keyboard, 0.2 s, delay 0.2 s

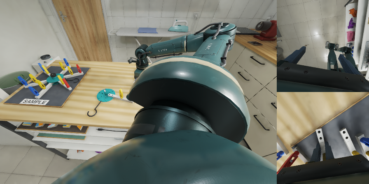R 20 433 511, -1 100 1, 41 0 91, 15. L -374 294 -258, 0 100 0, 43 0 90, 110. Base. Head -65 45. Camera 459, 0 70 71, 100 0 0

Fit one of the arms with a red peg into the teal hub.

R> r31 x15
